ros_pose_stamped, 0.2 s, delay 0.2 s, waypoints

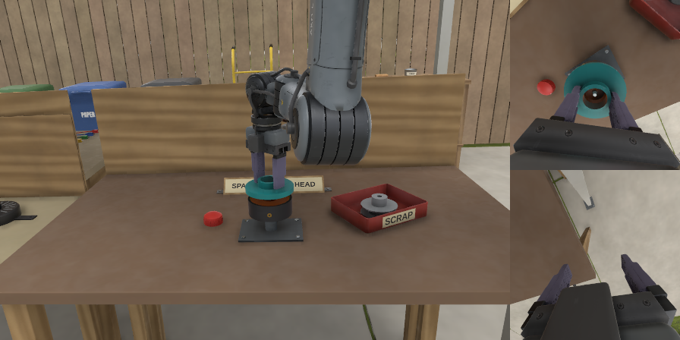R 315 -233 129, 0 0 -100, 0 -100 0, 94. L 309 421 133, 0 0 -100, -53 -85 0, 53. Base. Camera -546 221 467, 91 25 -33, 24 -97 -5
right_pose: {position: {x: 0.3155, y: -0.2327, z: 0.1293}, orientation: {x: 1.000, y: 0.000, z: 0.000, w: 0.000}}
right_gripper: {position: 0.0940}
left_pose: {position: {x: 0.3091, y: 0.4208, z: 0.1332}, orientation: {x: -0.962, y: 0.275, z: 0.001, w: 0.002}}
left_gripper: {position: 0.0527}
base: {forward: 0.0000, left: 0.0000, turn_left: 0.000}

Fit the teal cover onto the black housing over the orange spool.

right_pose: {position: {x: 0.3154, y: -0.2327, z: 0.1295}, orientation: {x: 1.000, y: 0.000, z: 0.000, w: 0.000}}
left_pose: {position: {x: 0.3089, y: 0.4209, z: 0.1270}, orientation: {x: -0.961, y: 0.275, z: 0.001, w: 0.002}}
left_gripper: {position: 0.0434}
base: {forward: -0.0002, left: 0.0001, turn_left: 0.000}
